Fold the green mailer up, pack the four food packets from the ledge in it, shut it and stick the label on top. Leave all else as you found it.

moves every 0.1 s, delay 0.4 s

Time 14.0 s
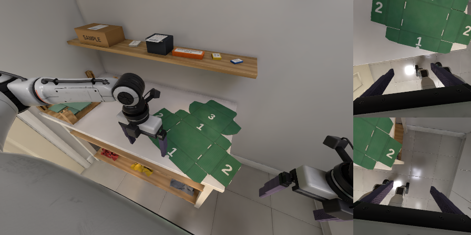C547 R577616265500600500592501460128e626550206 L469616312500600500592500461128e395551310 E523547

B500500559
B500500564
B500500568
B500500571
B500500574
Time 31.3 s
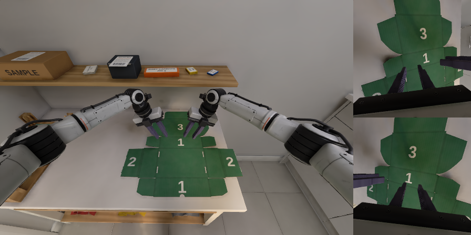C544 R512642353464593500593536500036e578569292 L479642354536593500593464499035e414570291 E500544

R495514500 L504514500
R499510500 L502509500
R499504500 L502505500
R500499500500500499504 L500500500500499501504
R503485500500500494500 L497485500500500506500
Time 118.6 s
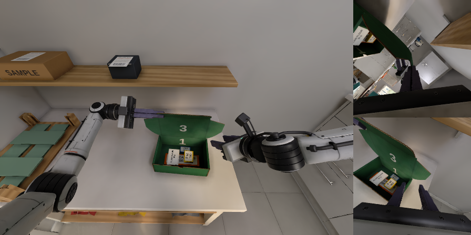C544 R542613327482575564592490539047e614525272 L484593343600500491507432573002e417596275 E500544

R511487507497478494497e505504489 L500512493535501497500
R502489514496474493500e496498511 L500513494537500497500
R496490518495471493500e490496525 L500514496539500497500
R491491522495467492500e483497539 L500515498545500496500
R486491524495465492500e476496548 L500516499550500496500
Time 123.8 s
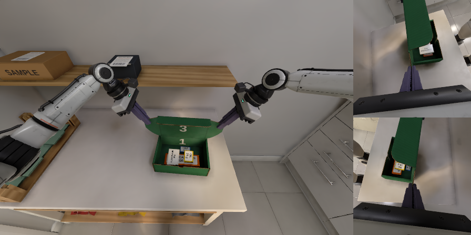C544 R544612344459590511508491599002e611529276 L465612351543590505493509401002e401572284 E500544

R499500497500510501500 L501502496500491499500
R498501493500519502500 L501502492500482498500
R497501491501524502500 L502502489500476498500
R496502490501526502500e504482490 L503503488500474497500
R495502489501527502500e501483493 L504503488500473497500
R494502489500527503500e501494496 L505503488500473497500
R493502490500527503500e503507499 L506503489500473497500
R492502491500527503500e504516502 L507503490500473497500
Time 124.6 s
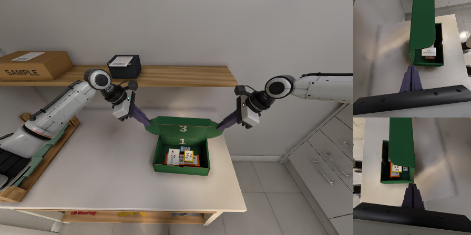C544 R543612342461589523532490594002e614526272 L465612348542589516517510402002e395576279 E500544

R490503491501529504500e498525509 L508503489500470496500
R488503492501533504500e493530516 L510503489500467495500
R486502493501536505500e484532524 L512504490500465495500
R485502495502538506500e472528531 L514504492501462494500
R485502496503536506500e465517533 L513504493501464494500
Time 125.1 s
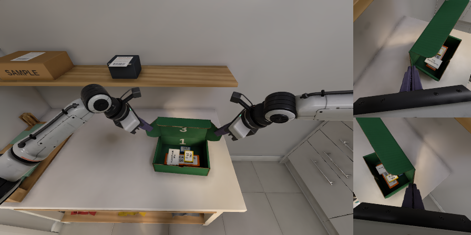C544 R540613336473586543575491565002e616526270 L468613342533586538564510423002e391582271 E500544

R487503497504529505500 L511504494502471494500
R491504498506519504500 L507505495505481496500
R496507498510507502500 L502508495509491497500
R499511499514500499500 L499512496514497498500
R500515499519498498500e490523504 L498516496519498499500
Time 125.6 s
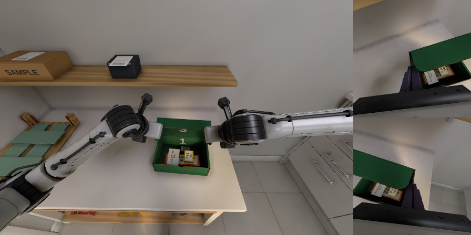C544 R533614332500582557600498503002e604540283 L474614337509582556598502481002e406592273 E500544

R500519500523498499500e486530504 L498520497523497499500
R500521503525498499500e484538502 L498522498525497499500
R500522505525498499500e487548494 L499523499525497500500
R501522506524498500500e492552486 L499523501524497500500
R501519506521498500500e495547482 L500520502521498500500
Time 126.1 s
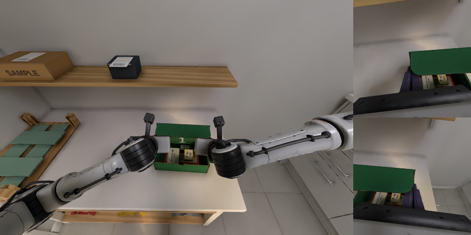C544 R530619331508566575599502488002e596549289 L476619335502566575600497501002e407600265 E500544

R501515506517499500500e496537483 L500516503516498500500
R500510504511499500500e497524487 L500511503510499500500
L500505502505499500500
R500501501501500500500 L500501501
hold
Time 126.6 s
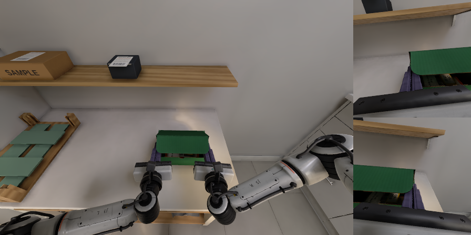C544 R530630333504526597600505494002e589574284 L476630334499525597600495503002e404607250 E500544

hold
hold
L500500500500500500518
hold
hold
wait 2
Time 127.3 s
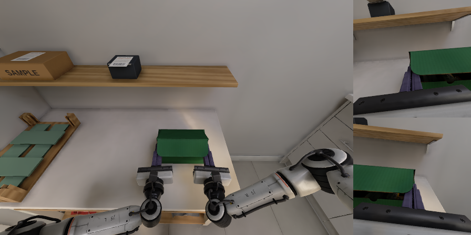C544 R530633334504516599600505495002e589580281 L476633335498516599600494503002e406608249 E500544

hold
R500500500501500501518
L500500498
R500500500500500500500 L499499495500500500503
L492498496499500500500
L483497499498500501505
R500499497 L472492502497501503500
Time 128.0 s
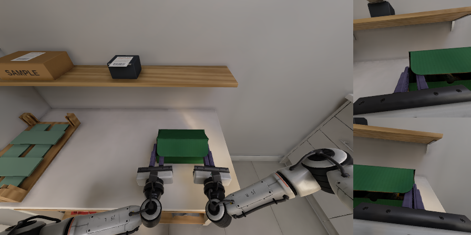C544 R530633334504516599600506495002e589580281 L476633335498516599600494503020e406608249 E500544

R501499495e505505494 L464485505496502507505
R507499496e514505489 L467472511497504516500
R517497498498500500506e523500486 L476460517497507525505
R527494500495498498500e539489480 L484452521497508530500
R533488502493494495515e548473478 L488448522498509533503
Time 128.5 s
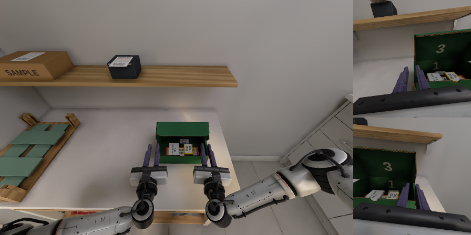C544 R530633334504516599600506495020e589581281 L469631333498519598600496503025e399605247 E500544

R527479504489487490500e551450482 L488447523498509533500
R517472506484482485513e550438478 L487448523498509532500
R508470505483480483500e544445468 L487454521499507527500
R502470503484479484500e532458465 L488460518499506521500
R500471503484480485510e521462473 L488464517499505518500
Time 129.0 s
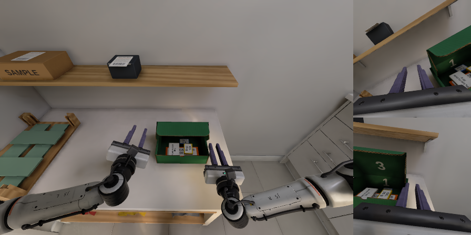C544 R541630333501523597600502499032e605576272 L456609343501524597590542489036e384588256 E500544

R499474503486481486500e512461485 L488467516499504516503
R498478502487483487500e504464494 L489470515499504514500
R500479502487484487512e498465501 L489471514499504513500
R495480502487483487500 L488468515499504515500
R488482504486483486500e482466523 L487464517499504517500
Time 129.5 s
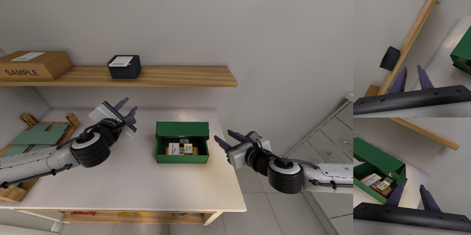C544 R546614336479554582590479537055e626548257 L449584354501527596559578477036e377569264 E500544

R480484504485482485513e474472533 L486461519499505518500
R466489505483480484500e462475545 L484458520499506519500
R454493506483478483513e444476555 L484457520499505519500
R447496507483478483500e431480555 L487467516500504515500
R447496507483479483512 L492479510500503510500
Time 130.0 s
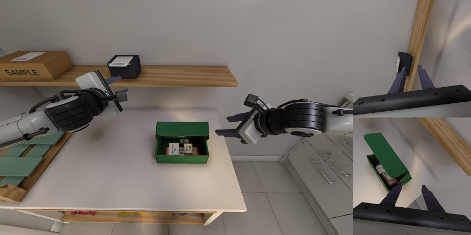C544 R544603337472575560569472567067e623529260 L443568361501529596535589473039e374556267 E500544

R449495507484480484500 L495489505500502505500
R454494507486481486505 L499496501500501502500
R465496505490486489500 L500500500
R478497504494491493500
R490498503498495497500
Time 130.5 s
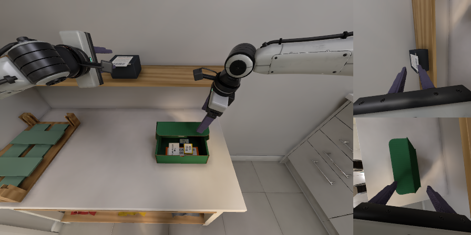C544 R520597341485597519525485596105e591518287 L435547371500531595502595469039e374545268 E500544

hold
hold
hold
hold
hold
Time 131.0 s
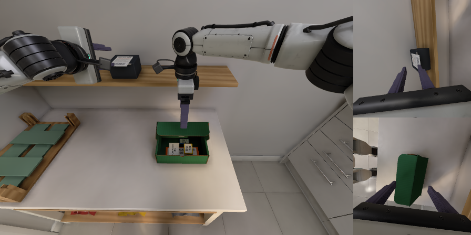C544 R503595344500600500500500600110e561521297 L435546372500531595500595469039e374544269 E500544

R500519503e498507502 L499507504505500500500
R500537503499500500500e497517504 L498515508511500500497
R500539492497500500500e501517504 L497524515516500500500
R500532482497500500500e506511502 L498527519519501500500
R501532480495500500500 L500522521516501500500
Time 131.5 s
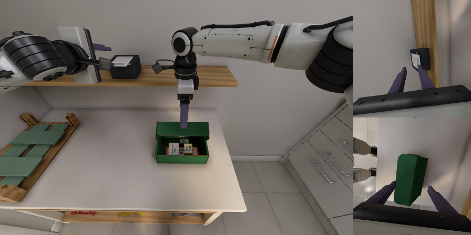C544 R503596344500600501500499600110e561521297 L435546372500530595500595470039e374544269 E500544

R501535483494500500500 L501514522510501500492
R500536489494500500500 L501507519
R500532494496500500464 L500502513502500500472
R500519498502500500500 L500499506
R501507499507500500460e505493500
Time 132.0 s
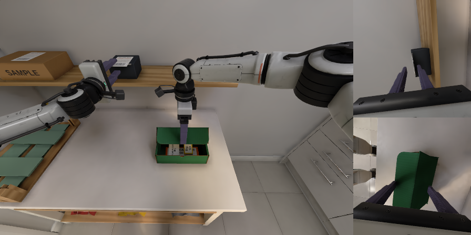C544 R503616338500600493500507600110e562529299 L434559381501503600500600497028e375558267 E500544

R501501500509500500460
R500499501510500500460
R500500500510500500460
R500501499509500500472
R500501498506500500500
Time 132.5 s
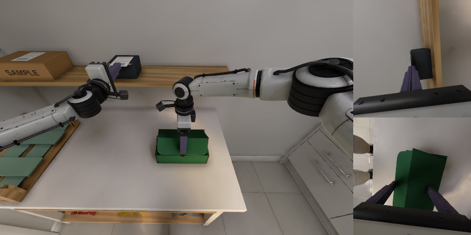C544 R503627335500600496501504600103e562535299 L435559386501499600500600501000e377561269 E500544

R500503498503500500500
hold
R500502499
R500501499499500500496
hold
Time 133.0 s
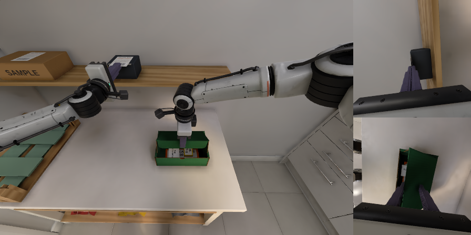C544 R503626336500599514501486599048e566529298 L434559386501499600500600501000e377561269 E500544

hold
R500507497501500500500 L500500496
R500513495504500500523 L500500491
R501515492503500500500e498500500 L500498480
R501515489500500500540 L499497472
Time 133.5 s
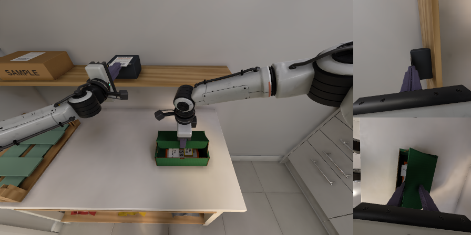C544 R503626335500599515501485599047e566529298 L435559386501499600500600501000e377561269 E500544

R500513486496500500540 L499496467e486492483
R500507488494500500527 L499494461
R500505488493500500500 L499492458
R500508489492500500500 L499492460
R500511492493500500500 L500494469
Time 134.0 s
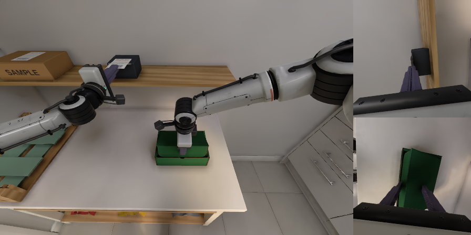C544 R503631331500598522501478598080e566527298 L434558376501500600500600500000e374560265 E500544

R501513495494500500500 L500496480
R501514496494500500500 L500498491
R501514497494500500500
R501512499495500499500
R500510499496500499500
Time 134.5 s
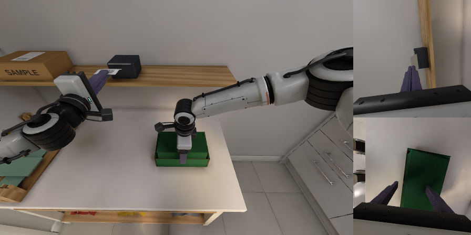C544 R503635327500599512501488599097e566531298 L434555356501500600500600500000e367556255 E500544

hold
R500506499
hold
hold
hold
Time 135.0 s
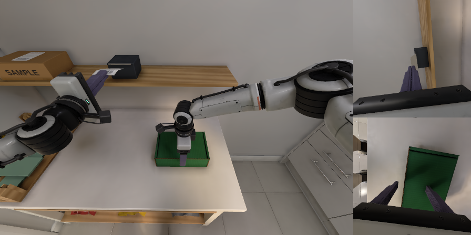C544 R503639327500600505501495600096e565536299 L434554355501499600500600501000e366556254 E500544

hold
hold
L499501502
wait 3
R503499498498500500497 L508507497499500500500
R506492498498500500486 L517515493498500500500
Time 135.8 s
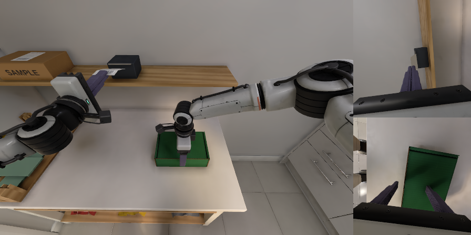C544 R503639327500600506501494600096e565536299 L434554355501500600500600500000e366556254 E500544

R512483500498500500500e513487497 L529524486498500500500
R518477504498500500462e517485496 L539533480497500500500
R523481510e521490495 L546538477497500500500
R526487516499500500460e520495495 L548541477497499500500e539538530
R528491519498500500474e518498495 L548542476496499500500e544539526
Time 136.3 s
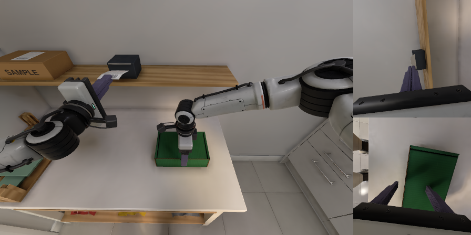C544 R505637326500600504501496600096e566535299 L439559353501501600500600499000e368558255 E500544

R529492520498500500472e516499496 L548541476496500500500e547539519
R528493520 L548541476496500500500e549538513
R525494518499500500489 L548541476496500500500e550536507
R519496513 L548542476496500500500e550533501
R513498509 L547543478496500500500e548535490
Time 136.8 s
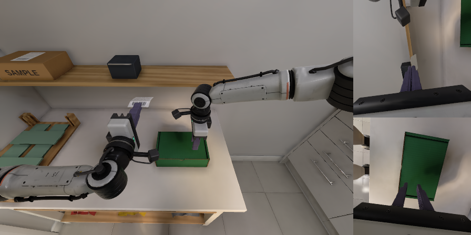C544 R519629333500600501501499600022e576531296 L464581340500508600500600492000e386577270 E500544

R506499504 L543547486495500500500e542533482
L538550494495500500500
L530551502495501500500
R497500501 L521549507495501500500
R481501501 L511541507496501500500
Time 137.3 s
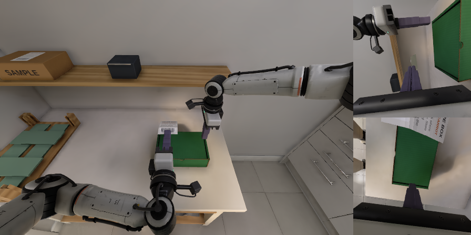C544 R529626341500600500500500600000e582531295 L490604327500515599500599485000e414597272 E500544

R465503500 L505531505
R457505499 L501521504e501501500
R460505500 L500513502
R476503500
R492501499
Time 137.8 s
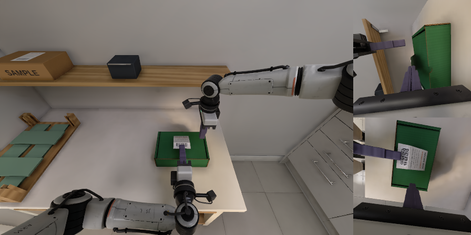C544 R524627341500600500501500600000e580532295 L503629329499521598500598478000e428606265 E500544

R500500500 L500500500
hold
hold
hold
hold
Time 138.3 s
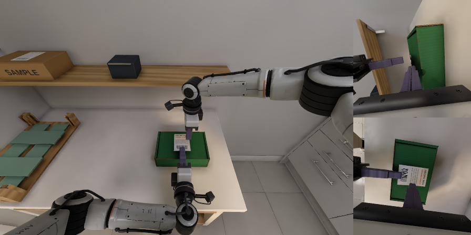C544 R511628341500600500501500600000e567535299 L503633330500522598500598478000e429606264 E500544

L500499499
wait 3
R487508500e486503502
R476516499e476509503
R480522499e480514502
R492523500 L500501500500500500514
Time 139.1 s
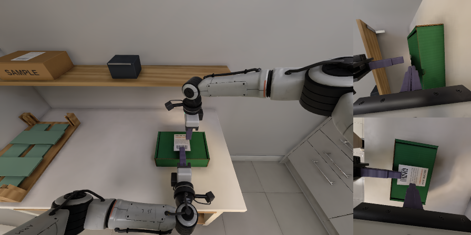C544 R511628341500600500500500600000e568535299 L503633329500522598500598478000e429606264 E500544

R498519500
R499513500
R500511500
L500500499500500500500
L500498493
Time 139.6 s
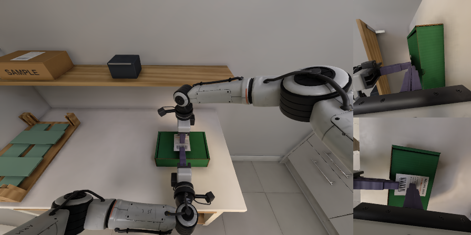C544 R503636340500600500501500600000e559540299 L503633329500522597500597478000e429606264 E500544

R500507500 L498497488
L491497488498500500500
R500506500 L484497490496500500504
R500499500 L480497495495500500500
R500493500500499500540 L478495500494500500514
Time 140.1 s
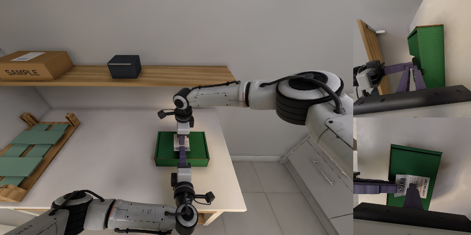C544 R503638341500600500501500600000e559541300 L503633329500522597500597478014e429607265 E500544

R500491499501500500500 L469491502492500500500e469487504
R500493498502500500540 L458487503489499500519e459481504
R500497499501500500540 L451485504488499500500e453477501
R500501499500500500540 L449484506488500501506
R500505499500500500540 L449483507489500501500
